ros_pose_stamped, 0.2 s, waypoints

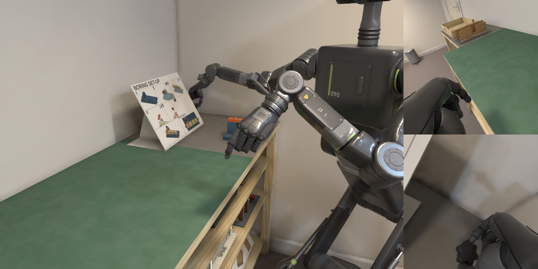R 173 -873 74, 0 0 -100, 45 -89 0, 20, tips 15 23 124, 16 71 125, 6 45 63, -10 42 56, -22 42 51. L 545 25 175, 23 -33 -91, -90 -43 -7, 44, tips 14 -6 125, 15 -87 125, 6 -44 74, -10 -40 66, -21 -39 59. Base. Camera 1029 682 498, -47 -82 -32, -87 50 0
right_pose: {position: {x: 0.1732, y: -0.8729, z: 0.0744}, orientation: {x: 0.972, y: 0.234, z: 0.001, w: 0.001}}
right_gripper: {position: 0.0196}
right_thumb: {thumb_x: 0.0152, thumb_y: 0.0231, thumb_z: 0.1239}
right_index: {index_x: 0.0157, index_y: 0.0707, index_z: 0.1249}
right_middle: {middle_x: 0.0062, middle_y: 0.0446, middle_z: 0.0625}
right_ring: {ring_x: -0.0104, ring_y: 0.0425, ring_z: 0.0558}
right_little: {little_x: -0.0219, little_y: 0.0416, little_z: 0.0510}
left_pose: {position: {x: 0.5451, y: 0.0251, z: 0.1748}, orientation: {x: 0.825, y: -0.526, z: 0.192, w: 0.080}}
left_gripper: {position: 0.0445}
left_thumb: {thumb_x: 0.0145, thumb_y: -0.0061, thumb_z: 0.1245}
left_index: {index_x: 0.0153, index_y: -0.0875, index_z: 0.1252}
left_middle: {middle_x: 0.0062, middle_y: -0.0437, middle_z: 0.0740}
left_ring: {ring_x: -0.0098, ring_y: -0.0401, ring_z: 0.0661}
left_little: {little_x: -0.0210, little_y: -0.0391, little_z: 0.0594}
base: {forward: 0.0000, left: 0.0000, turn_left: 0.000}

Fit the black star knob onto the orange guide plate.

right_pose: {position: {x: 0.1745, y: -0.8562, z: 0.1111}, orientation: {x: 0.960, y: 0.281, z: 0.001, w: 0.001}}
right_gripper: {position: 0.0045}
right_thumb: {thumb_x: 0.0166, thumb_y: 0.0396, thumb_z: 0.1200}
right_index: {index_x: 0.0175, index_y: 0.0549, index_z: 0.1209}
right_middle: {middle_x: 0.0062, middle_y: 0.0447, middle_z: 0.0625}
right_ring: {ring_x: -0.0107, ring_y: 0.0427, ring_z: 0.0554}
right_little: {little_x: -0.0213, little_y: 0.0412, little_z: 0.0514}
left_pose: {position: {x: 0.5450, y: 0.0253, z: 0.1749}, orientation: {x: 0.825, y: -0.526, z: 0.192, w: 0.080}}
left_gripper: {position: 0.0443}
left_thumb: {thumb_x: 0.0146, thumb_y: -0.0062, thumb_z: 0.1245}
left_index: {index_x: 0.0153, index_y: -0.0880, index_z: 0.1250}
left_middle: {middle_x: 0.0063, middle_y: -0.0438, middle_z: 0.0738}
left_ring: {ring_x: -0.0099, ring_y: -0.0397, ring_z: 0.0661}
left_little: {little_x: -0.0215, little_y: -0.0392, little_z: 0.0589}
base: {forward: 0.0002, left: 0.0001, turn_left: 0.000}
